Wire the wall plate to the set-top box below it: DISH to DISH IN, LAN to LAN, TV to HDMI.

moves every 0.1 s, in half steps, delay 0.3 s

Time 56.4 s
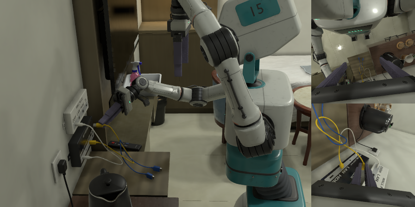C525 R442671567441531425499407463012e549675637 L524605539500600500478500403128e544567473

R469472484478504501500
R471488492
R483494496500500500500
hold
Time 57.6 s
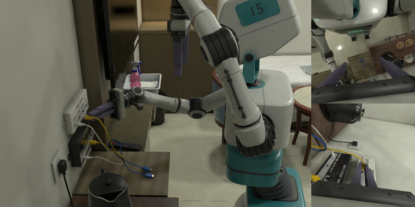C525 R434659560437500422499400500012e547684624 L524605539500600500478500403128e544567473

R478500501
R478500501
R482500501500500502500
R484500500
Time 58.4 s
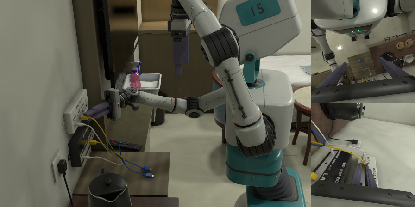C525 R430660560438500421500400500012e543681621 L524605539500600500478500403128e544567473

R480498501499504496500
R470498500499506494500
R466500501501508504500
R464502501500508512500
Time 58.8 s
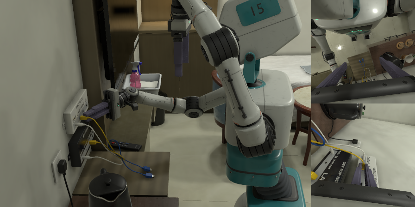C525 R429660560439500421500400500012e542680620 L524605539500600500478500403128e544567473

R468500501499506506500
R468500501500508498500
hold
hold
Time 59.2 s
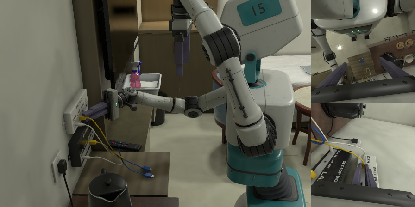C525 R428660560439499421502400500012e541680618 L525604539500600500478500403128e545567473

R480500501498506500500e499496504
R490500499e504500512
R496500501500504500500e505504505
R500500500500502500500
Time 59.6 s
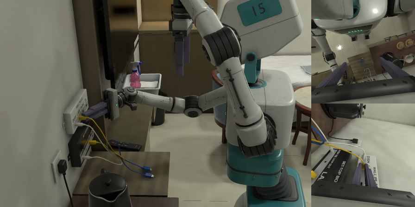C525 R428660560439500421500400500012e541679619 L525604539500600500478500403128e544567473

hold
hold
R500500500500500500515
hold
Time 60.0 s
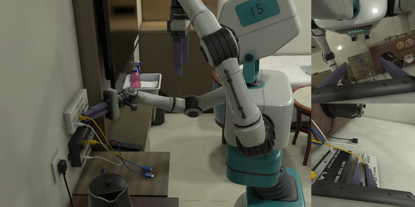C525 R428660560438500422500400500012e542680620 L524605539500600500478500403128e544567473

hold
hold
R503500504
R514500516
R533502532
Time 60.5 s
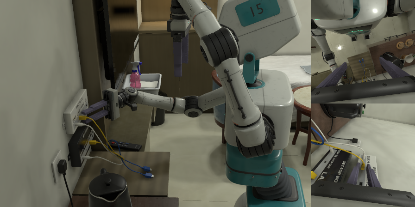C525 R428660560438500422500400500027e542680620 L524605539500600500478500403128e544567473

R562506542
R586512538506498499506
R586518524530494498500
R570522512554488498500
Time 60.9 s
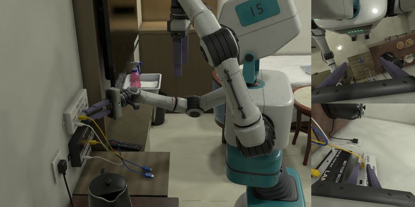C525 R431660564438500422500400500027e545682624 L524605539500600500478500403128e544567473

R553524505566478499500
R541524504566468499500
R533520505563460501500
R531520504559454502500
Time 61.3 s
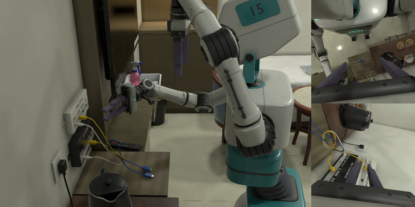C525 R448663570440517422500402479033e556681638 L524605539500600500478500403128e544567473

R530520500555450504500
R528520498552446509500
R526520498550446511500
R526520498549448515500
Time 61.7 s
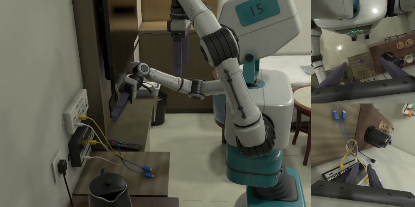C525 R456668571462554425514423438033e547665640 L524605539500600500478500403128e544567473

R526522498547448520500e475454479
R524524499546448524500
R524524497544446528500
R526526496540446529500
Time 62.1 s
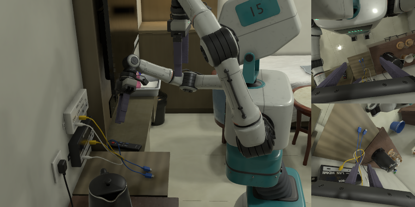C525 R462673571483578439548452426033e538653633 L524605539500600500478500403128e544567473

R526528496532440524500
R528534496524434515500
R529538494519430505500
R527538492516430500500
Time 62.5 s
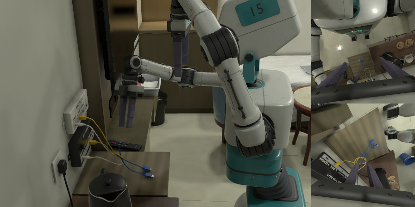C525 R468678570486591462581489443033e536648632 L524605539500600500478500403128e544567473

R525538492514428500500
R525538492514428500500
R523538493514428502500
R521538491515428506500e489498479
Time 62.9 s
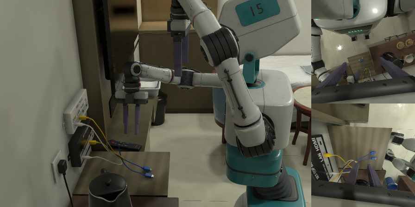C525 R474686569497596472599500490033e534648628 L524605539500600500478500403128e544567473

R519538491513428506500e494502485
R517538494511428507500e494504487
R515538494507426507500
R511536492505426507500
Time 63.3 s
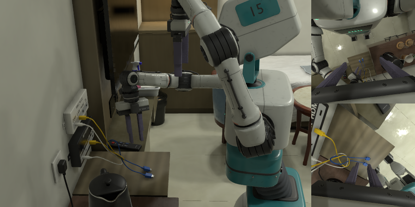C525 R479694568507598484590500543033e531649623 L524605539500600500478500403128e544567473

R509536493503426504500
R507538493500428502500
R503540495498430500500
R501542496500434500500
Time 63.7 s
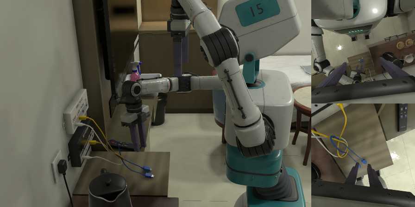C525 R482703566508600495554500584033e530650620 L524605539500600500478500403128e544567473

R497540496500452500500
R492534497500472500500
R494520499500488500500
hold
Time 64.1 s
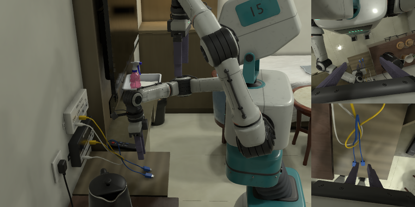C525 R483710565509600499509500600033e530653618 L524605539500600500478500403128e544567473

R500500500
hold
R500502500
R506514499498496500500
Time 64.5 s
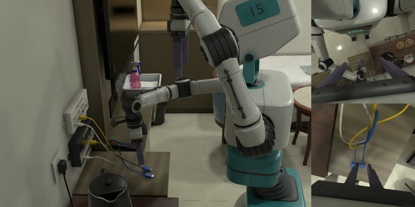C525 R482716565509600501490500600033e529655616 L524605539500600500478500403128e544567473

R510528501500492502500
R510538501500492502500
R510542501
R506536499500498500500
R502528500e502506500
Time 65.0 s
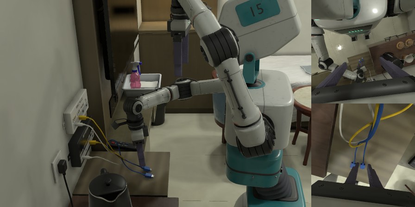C525 R483719565508600501488500599033e530657617 L524605539500600500478500403128e544567473

R500520500
R500514500500500500467
hold
hold
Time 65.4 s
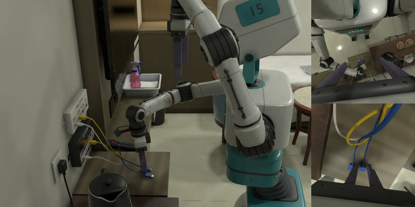C525 R485727564508600501485500599033e531660618 L524605539500600500478500403128e544567473

hold
hold
hold
R498480502500504500500
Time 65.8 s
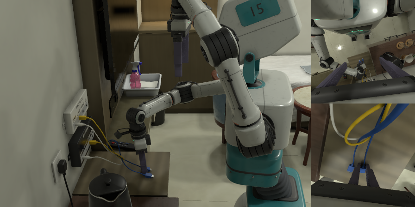C525 R485729564508600501485500599020e531661618 L524605539500600500478500403128e544567473

R497456505500510500500
R495424507500524498500
R493408507499540496500
R489418508499556492500
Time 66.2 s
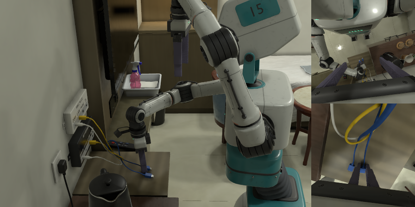C525 R485727565508600501486500599020e531660618 L524605539500600500478500403128e544567473

R487438508496566488500
R487454508496570488500
R485462510494570489500e499480506
R483466510492570487500e501486508
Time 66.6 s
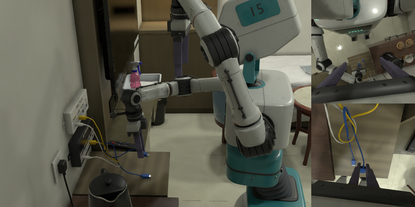C525 R483710566511599498515501599020e530653619 L524605539500600500478500403128e544567473

R479466509488570488500e501492510
R479468509486568488500
R477466511482568488500
R477468511478568489500
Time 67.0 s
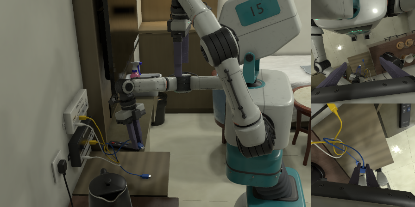C525 R479700568516597484568501573020e530650619 L524605539500600500478500403128e544567473

R475468512479568491500
R473470512479568495500
R473474512482570499500
R471478512482570501500e540518553
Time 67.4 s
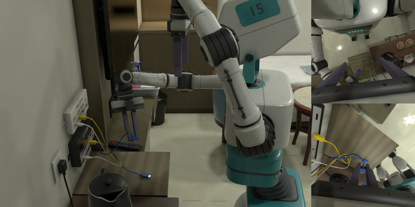C525 R474693571511592463596501529020e532650625 L524605539500600500478500403128e544567473

R470482514482570503500
R472488516484570504500
R472494518489570506500
R473502520493572505500
